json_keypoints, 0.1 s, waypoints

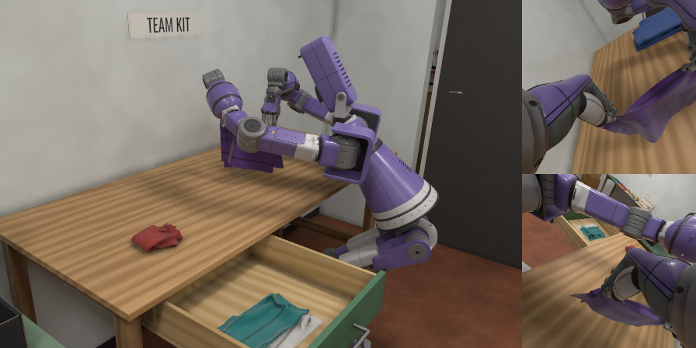R 391 8 1032, 0 -1 -100, 0 100 -1, 0, tips 14 38 124, 21 46 124, 8 49 126, -13 47 122. L 578 8 1032, 0 0 -100, 0 100 0, 0, tips 15 -39 125, 22 -50 126, 5 -48 126, -13 -47 122. Base. Camera -56 1671 1491, 26 -90 -35, -96 -29 3
{"right": {"points": [391.3, 9.2, 1151.6, 391.1, -1.7, 1031.7, 391.2, 18.3, 1031.6], "thumb": [13.7, 37.9, 124.5], "index": [21.3, 46.5, 124.4], "middle": [8.0, 49.1, 125.7], "ring": [-12.9, 47.1, 121.9]}, "left": {"points": [578.0, 7.4, 1151.8, 578.2, 17.8, 1031.8, 578.2, -2.2, 1031.8], "thumb": [15.1, -39.1, 124.6], "index": [22.5, -49.8, 125.5], "middle": [4.7, -47.8, 126.0], "ring": [-12.6, -47.0, 122.0]}, "base": [0.0, 0.0, 0.000]}

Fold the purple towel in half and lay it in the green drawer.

{"right": {"points": [391.1, 8.8, 1152.0, 391.2, -1.9, 1032.1, 391.3, 18.1, 1032.0], "thumb": [19.6, 72.8, 106.9], "index": [18.3, 27.6, 114.0], "middle": [4.8, 37.8, 119.8], "ring": [-12.9, 47.0, 121.9]}, "left": {"points": [578.3, 7.4, 1152.1, 578.6, 17.8, 1032.1, 578.7, -2.2, 1032.0], "thumb": [19.2, -73.2, 107.2], "index": [18.5, -30.8, 116.3], "middle": [5.0, -37.5, 120.0], "ring": [-12.6, -47.4, 122.0]}, "base": [-10.7, 24.5, 0.133]}
